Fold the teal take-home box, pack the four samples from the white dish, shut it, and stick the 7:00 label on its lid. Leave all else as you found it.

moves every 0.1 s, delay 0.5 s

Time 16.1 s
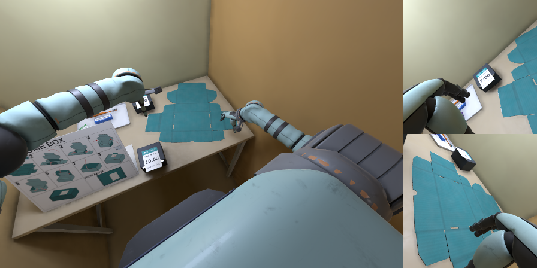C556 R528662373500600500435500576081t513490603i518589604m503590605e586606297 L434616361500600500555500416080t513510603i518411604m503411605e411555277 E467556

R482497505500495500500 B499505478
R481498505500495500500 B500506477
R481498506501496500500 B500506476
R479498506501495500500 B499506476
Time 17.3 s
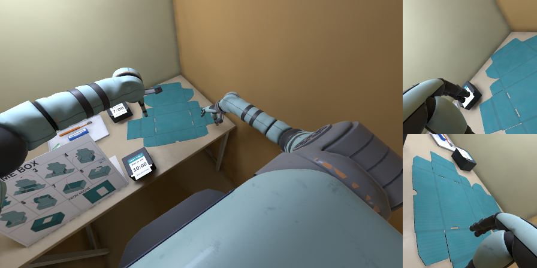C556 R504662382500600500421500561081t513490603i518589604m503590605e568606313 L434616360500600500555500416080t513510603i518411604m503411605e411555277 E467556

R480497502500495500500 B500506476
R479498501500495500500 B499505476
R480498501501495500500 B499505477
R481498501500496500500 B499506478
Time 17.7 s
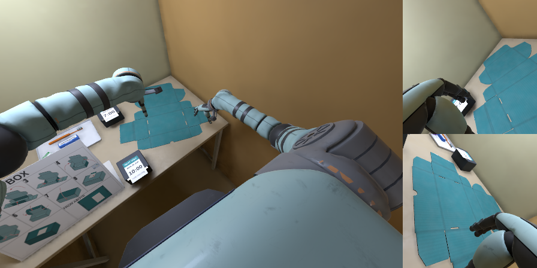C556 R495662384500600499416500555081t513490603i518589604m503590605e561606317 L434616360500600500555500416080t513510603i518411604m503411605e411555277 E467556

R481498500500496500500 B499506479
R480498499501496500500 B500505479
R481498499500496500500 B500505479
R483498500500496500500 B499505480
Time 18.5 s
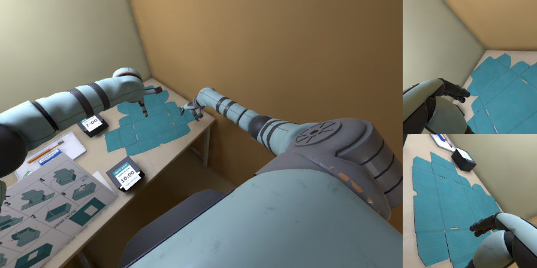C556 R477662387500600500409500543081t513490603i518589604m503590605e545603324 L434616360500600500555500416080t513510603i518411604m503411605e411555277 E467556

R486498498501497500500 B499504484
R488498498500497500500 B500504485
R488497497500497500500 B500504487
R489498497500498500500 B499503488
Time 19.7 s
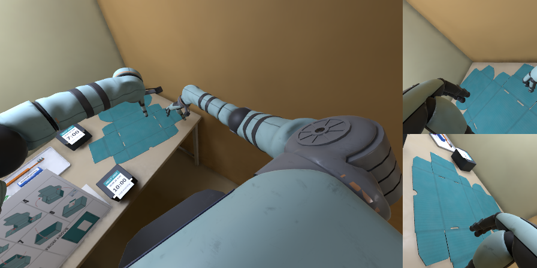C556 R460662386500600499405500530081t513490603i518589604m503590605e527598327 L434616360500600500555500416080t513510603i518411604m503411605e411555277 E467556

R499498498
hold
hold
hold
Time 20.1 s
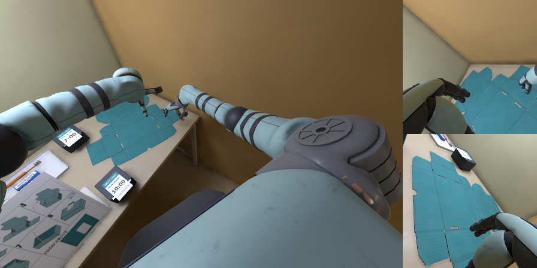C556 R458662386500600500404500528081t513490603i518589604m503590605e525597327 L435616360500600500555500416080t513510603i518411604m503411605e411555277 E467556

L500499498
R500497498 L500501498e501508500
L499503498e499513498
Re503507502 L499506498e500516499
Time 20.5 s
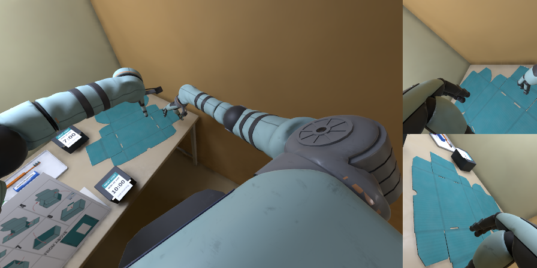C556 R457662386500600500404500527081t513490603i518589604m503590605e524597328 L435616360500600500555500416080t513510603i518411604m503411605e411555277 E467556

Re504509502 L500507498e500517499
R500497498e505512502 L500509498e500519500
Re505513503 L500512498e500521500
Re506514504 L500513498e500522500
Re506515504 L500514498e500523500
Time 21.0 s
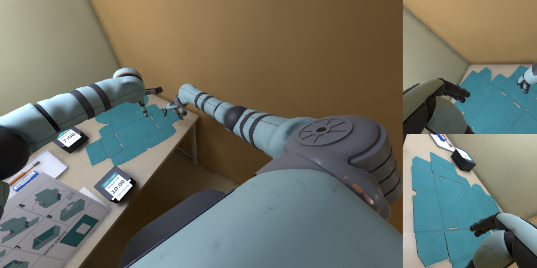C556 R458661386500600500404500528081t513490603i518589604m503590605e526597328 L434616360500600500555500416080t513510603i518411604m503411605e411558276 E467556

Re506517505 L500516498e500526500
Re506517506 L500517499e499527501
Re506518506 L500518499e499527501
Re505518506 L500518498e499528501
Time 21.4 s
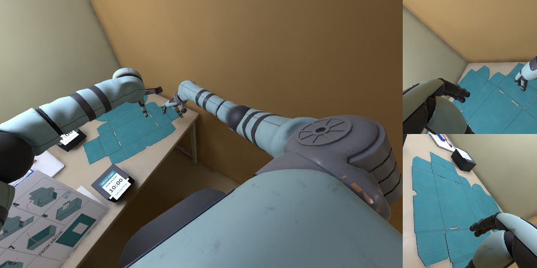C556 R458655385500600500404500528081t513490603i518589604m503590605e529598328 L435616360500600500555500416080t513510603i518411604m503411605e411561275 E467556

Re504517506 L499519498e499529501
Re504516507 L499520498e499529501
Re503516507 L500520498e499529501
R500497499e503516508 L500520498e499529502
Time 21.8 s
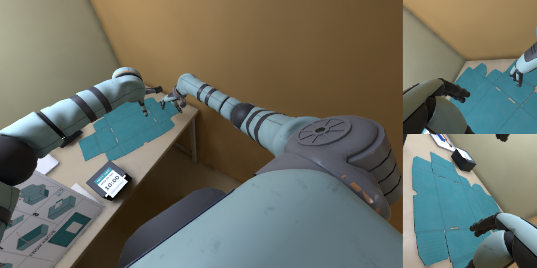C557 R459647384500600500404500528081t513490603i518589604m503590605e534598329 L436616359500600500555500416080t513510603i518411604m503411605e411564274 E467556

Re503516508 L500520498e499529502
Re502516508 L500519499e499529502
Re502515508 L500518499500500500500e499528502
Re502514509 L500517498e498528502
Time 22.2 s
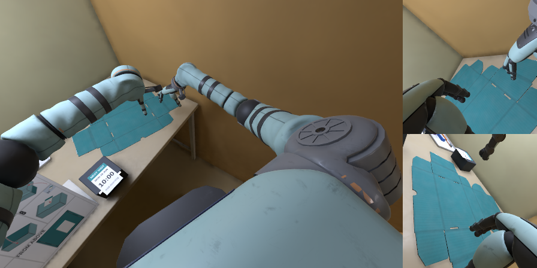C558 R460637382500600500404500528081t513490603i518589604m503590605e538596330 L437616357500600500555500416080t513510603i518411604m503411605e411568272 E467556

Re501515509 L499516498e497528502
R500499498e501515509 L500515498e497527503
Re500512508 L500512499e499524502
Re499509506 L500510499e500521501
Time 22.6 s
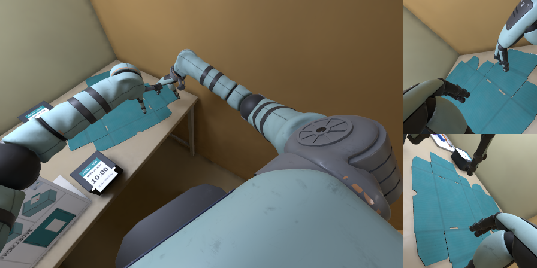C559 R462627380500600500404500528081t513490603i518589604m503590605e541594331 L439616354500600500555500416080t513510603i518411604m503411605e411571270 E467556

Re498507505 L500509498e501519501
Re498506504 L500508497e501517500
R500500499 L500505498e502514500
L500503499e503512500
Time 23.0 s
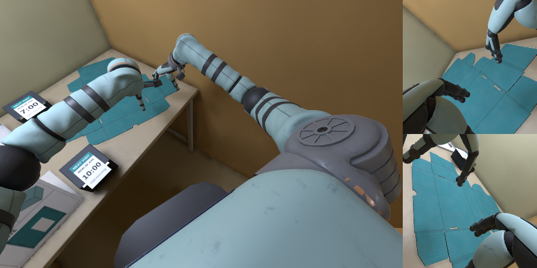C560 R464618376500600500404500528081t513490603i518589604m503590605e545590331 L441614351500600499555500416080t513510603i518411604m503411605e412573268 E467556

Le504509499
hold
hold
hold
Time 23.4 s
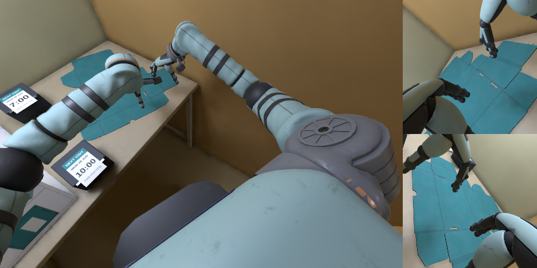C561 R465612374500600500404500528081t513490603i518589604m503590605e547588331 L442613349500600500554500416080t513510603i518411604m503411605e414576266 E467556

hold
hold
E510495
L500499498 E535481
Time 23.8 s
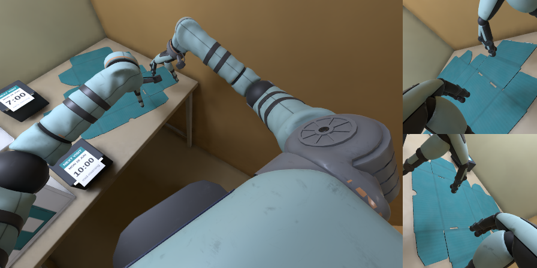C561 R466612374500600500404500528081t513490603i518589604m503590605e547588331 L442613349500600500554500416080t513510603i518411604m503411605e415577266 E467556

E567465
E592452
E600448
E586455
E555471
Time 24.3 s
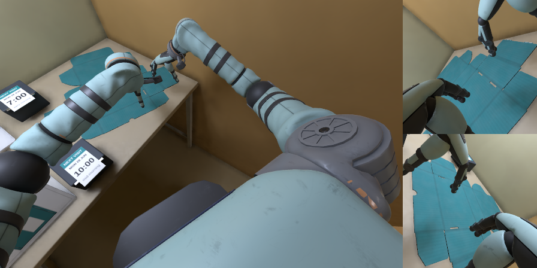C561 R469612375500600500405500530081t513490603i518589604m503590605e549588330 L445613350500600500553500415080t513510603i518411604m503411605e416577267 E468555

hold
hold
hold
hold
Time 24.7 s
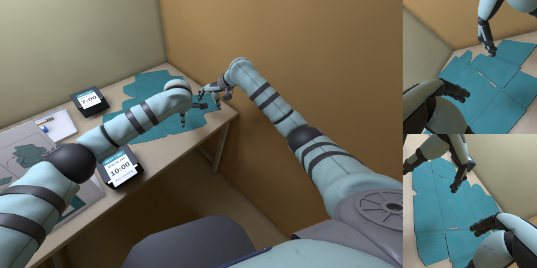C550 R523615372500600500422500563081t513490603i518589604m503590605e581591300 L492616357500600500517500402080t513510603i518411604m503411605e434580292 E490544

hold
hold
hold
Le496486506
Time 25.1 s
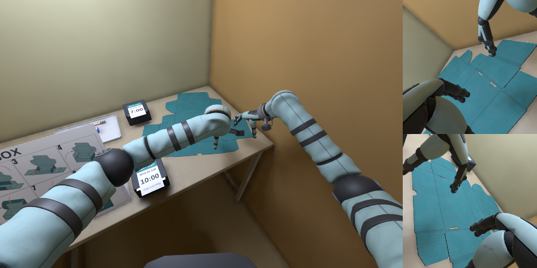C546 R542616366500600500432500573081t513490603i518589604m503590605e590592287 L509617356500600500504500400080t513510603i518411604m503411605e443582299 E498540

Le493470512
L499498499e494463513
Le497462511
Le501462509
Le504461506
Le506469503
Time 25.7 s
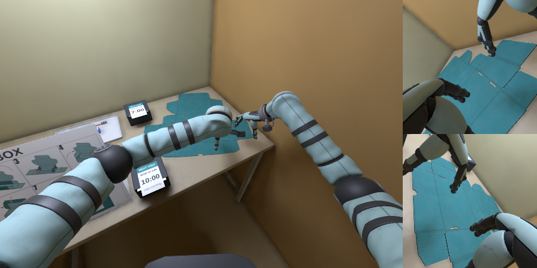C546 R542616366500600500432500573081t513490603i518589604m503590605e590592287 L510618356500600500504500400080t513510603i518411604m503411605e442575301 E498540

L498497499
hold
hold
R476506510500505500500t500501500i500499500m500499500 L480504511501505500500t500499500i500501500m500501500
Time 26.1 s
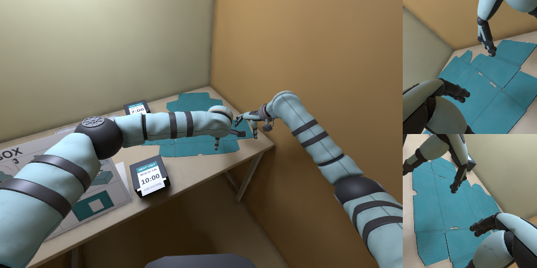C546 R543616366500600500432500573081t513490603i518589604m503590605e590592287 L510617356500600500504500400080t513510603i518411604m503411605e442558305 E498540

R454514521501510500500t500506501i500494501m500493500 L462510522501510500500t500494501i500506501m500507500
R446516525501512500500t500511501i500489501m500488500 L454512526500511499500t500489501i500511501m500512500e465508498
R446517525501513500500t500508501i500493501m500489500 L454511527501511499500t500492501i500507501m500511500e469507497
R452520522502512500500t500506500i500495500m500495500 L456511526501511500500t500494500i500505500m500505500e474509496
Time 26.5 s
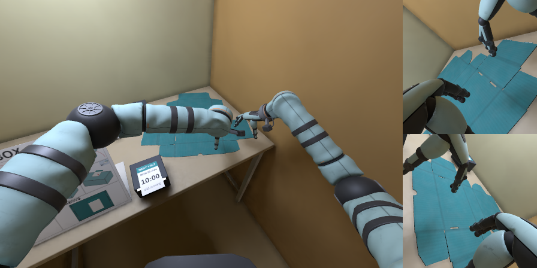C546 R542616366500600500432500573081t513490603i518589604m503590605e590592287 L509617356500600500504500400080t513510603i518411604m503411605e442554306 E498540

R461525517502509500500t500504500i500498500 L459512525501511500500t500496500i500502500
R475531510502506500500t500514501i500491501m500497500 L465516521501510500500t500486501i500509501m500503500
R489534504t500502500i500499500m500499500 L472523517501508500500t500498500i500501500m500501500
R497522500t500498500 L483529510t500502500
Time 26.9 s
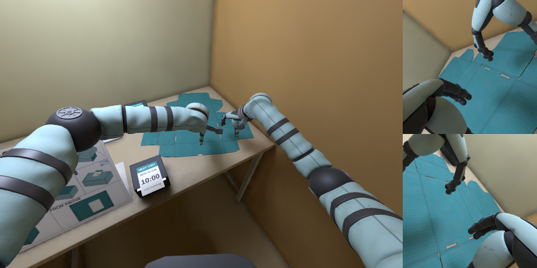C546 R522624376499600500445500584068t513499605i518579606m503579605e572593295 L492622367500600501488501401068t513501605i518421606m503421605e428557305 E498540

L493530503501502500500
L498518499
L500505498
hold
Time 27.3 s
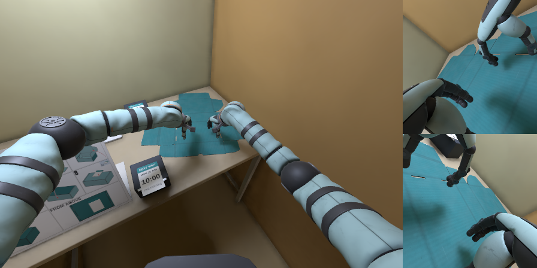C546 R510638382500600501453499588055t513508605i518574606m503576605e559593297 L476631377501600501473502404055t513492605i518426606m504424605e421563303 E498540

hold
hold
L500498499
hold
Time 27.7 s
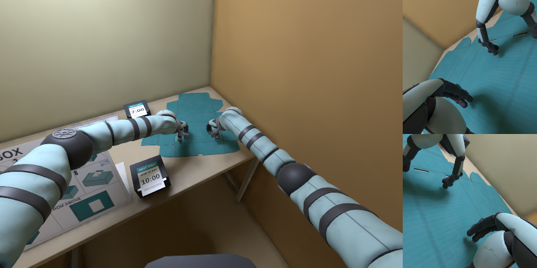C546 R510640382500600502453498588061t513502605i518577606m503577605e558593297 L474640378501600502471502404061t513497605i518423606m504423605e422569302 E498540

R500497498
hold
R500497498
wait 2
R500500499 L500499498
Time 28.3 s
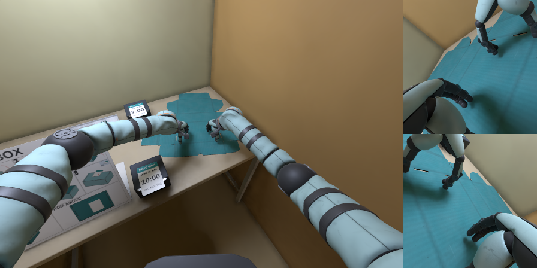C546 R510640382500600502453498588062t513502605i518577606m503577605e558593297 L474640379501600502471502404061t513498605i518423606m504423605e422569302 E498540

R500502499 L500501498
R500503498 L500504498
R501503498 L500504499
R501504499 L500503499
R500504499 L500503498
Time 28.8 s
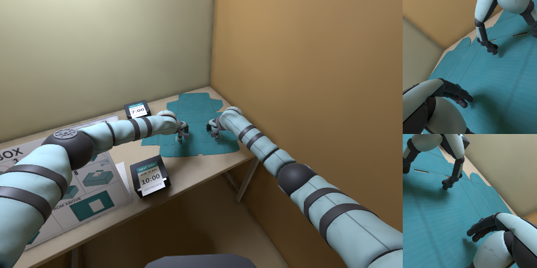C546 R510639382500600502453498588062t513502605i518577606m503577605e558593297 L474640379501600502471502404061t513498605i518423606m504423605e422569302 E498540

R500503498 L500504498
R500503498 L500505498
R500498499 L500498498
hold
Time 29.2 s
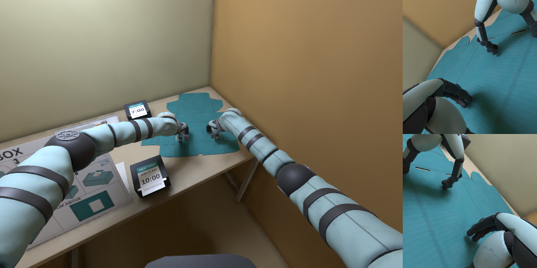C546 R510641382500600502453498588062t513502605i518577606m503577605e558594296 L474642379501600502471502404061t513498605i518423606m504423605e423571302 E498540

hold
hold
hold
hold
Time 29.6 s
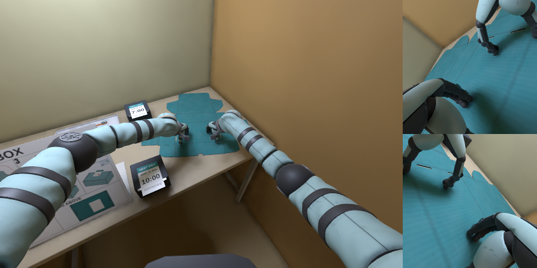C546 R510643382500600502453498588061t512503605i518577606m503577605e557594297 L474643379500600502471502404061t512497605i518423606m504423605e424571302 E498540

R502500498500501501500 L501501498
R504502497 L503503496500499500500
R509502490500499500500 L508503487499498500500
R513503483500497500500 L513503478499496500500
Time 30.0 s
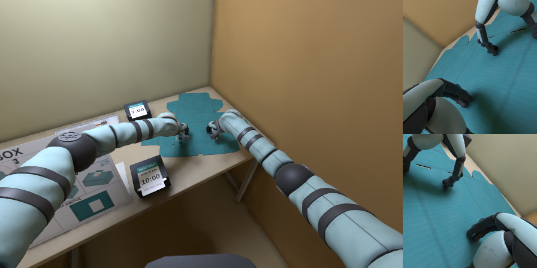C546 R510643382500600502453498588062t513502605i518577606m503577605e557594296 L474642379501600502471502404062t513498605i518423606m504423605e424571302 E498540

R515503480500496500500 L516503474500496500500t504502500
R516503479500496500500t499496499 L516503474501496500500
R515503477t498496499 L515503475t505502500
R513502476t498495499 L513503476t505502500
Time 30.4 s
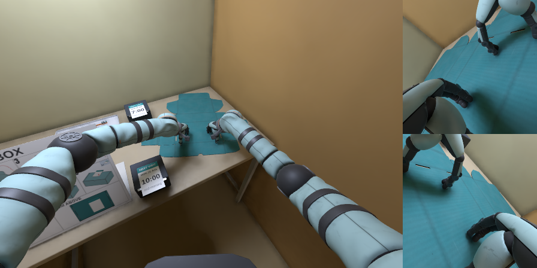C546 R511643381499600502454498589060t514504605i518577606m503577605e560595296 L475643378500600502472502404061t510497605i518423606m504423605e424571302 E498540

R512502476500501501500 L512503477500502500500t505502500
R512502476500502501500 L512503478500503499500t505502500e498502499
R513502475500503500500 L512503478501503499500
R511502476500504500500 L511503480501503500500
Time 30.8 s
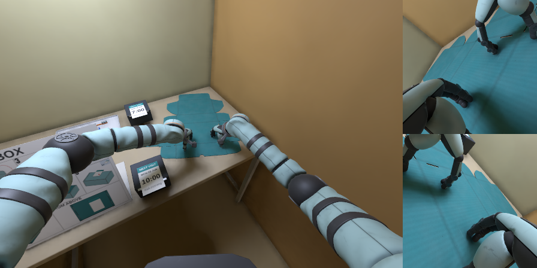C546 R517643373499600501450498586060t514504605i518577606m503577605e569601290 L481643368500600501478501403061t510497604i518423606m503423605e421572302 E498540

R507502484t501497500 L507503487500502500500t504501500
hold
Rt502497500 Lt504501500
hold
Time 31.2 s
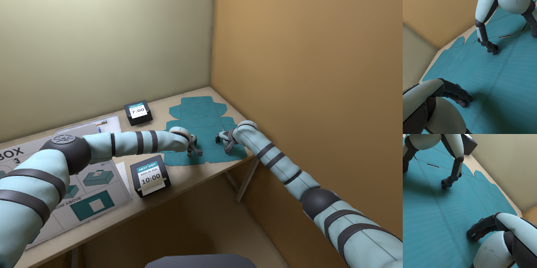C546 R522643363499600501451498587062t511502604i518577606m503577605e578607282 L486643359500600501475501403062t512498604i518423606m503423605e419572301 E498540

Rt503498500 Lt504500500
R500503499 L500504498
R500504499t503498501 L500505498
Rt503499501
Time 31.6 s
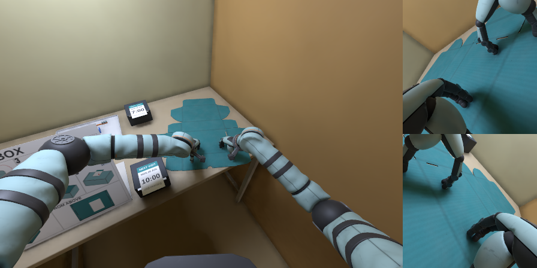C546 R524643358499600501454498589063t511501604i518577606m503577605e580608279 L489643355500600501472501404063t513499604i518423606m503423605e419572301 E498540

R501504498 L501505498
R503504494 L503505495
R505504490t501505500i500497500m500498500 L505505491t504500501
R506505488t501511500i500493500m500495500 L507505488t504500501m500501501
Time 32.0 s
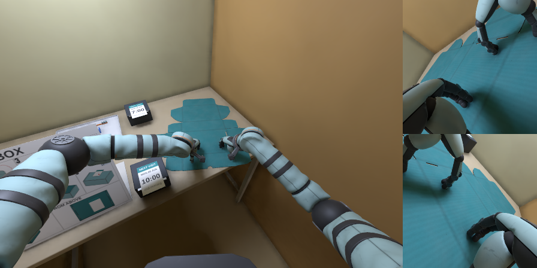C546 R524643359499600501454498589063t512501604i518577606m503576605e580608279 L489643355500600501472501404063t513499604i518423606m504423605e419572301 E498540

R506505488t501514499i500490500m500494499 L507505488
R506505488501501500500t501493500i500503500m500502500 L507505488
R506505490t501486500 L506505489t507503501
R504505494t501480500 L504505492501501500500t507504500m501502500
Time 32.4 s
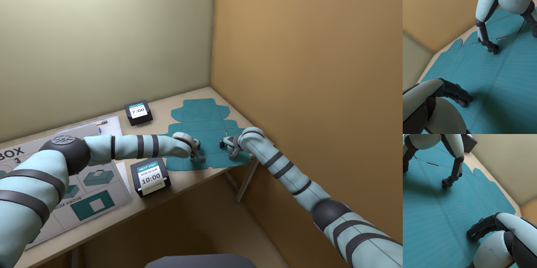C546 R526643357499600501454499589060t512504605i518576606m503577605e581608278 L490643354500600501472501404062t512497604i518423606m503422605e420573301 E498540

Rt501479499
Rt501480498 Lt502499500i500501500
Rt500482498 L500505499500499499500t500492500i500505500m500502500
Rt500485497 Lt500488500i500507500m499503500
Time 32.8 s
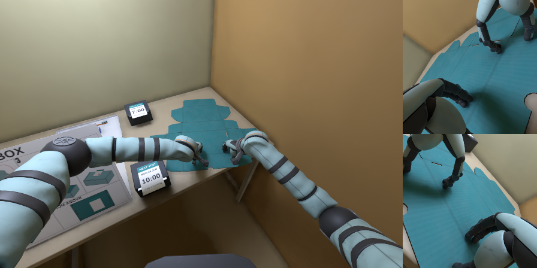C546 R528643353499600501455499589048t512514605i518574606m503575605e584610275 L492643350500600501472501404061t511497605i518423606m503423606e420574301 E498540

R501504498t500493498 L500505499t500490500i500505500
Rt500504501 Lt501492500i500501500m500502500
R500503499499500500500t499510502m500498501 Lt501495500i500499500m500501500
R501494497500500501500t499511502m500497501 L499498506t501496500i500498500
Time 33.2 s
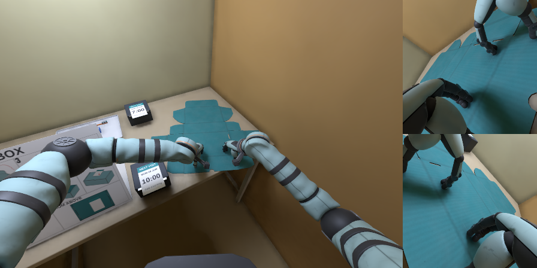C546 R528643352499600501455499589067t513497604i518577606m503577605e584610274 L492643349500600501471501404061t513498605i518425606m504424605e420574301 E498540

R502477494503500502500t500512501i500499500 L497486516t501497500i500497500m500499500
R503470486510500505500t500506500 L494481529501501500500m500499500e504484505
R504478472518500509500t500502500m500501500 L491488541t500504500i500497500m500498500e512487506
R504493466522500511500t500499500m500501500 L490495547501502500500
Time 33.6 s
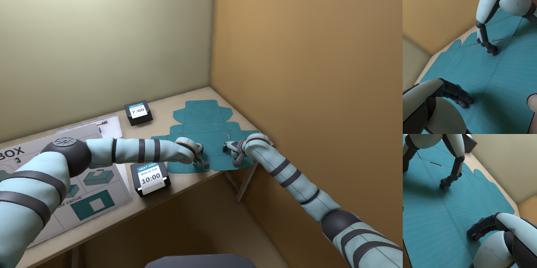C546 R528643352499600502455497589073t513492603i518577605m503579605e585610274 L492643349501600501471501404058t512497604i518428605m503425605e420574301 E498540

R502501479514499507500 L493497531
R500501494505499503500
hold
hold
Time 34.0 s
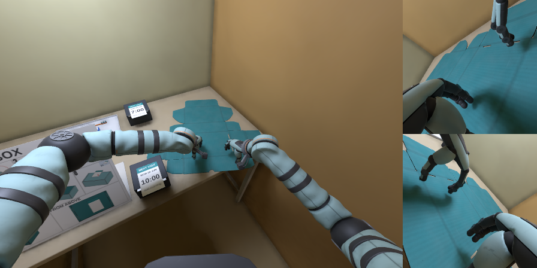C546 R529634345491598517456480587060t513503604i518576605m503576606e591613262 L490638360500600501471501404057t513495604i518425606m503424605e422569302 E498540

hold
R499499498
hold
R500500497502500501500 L498498504
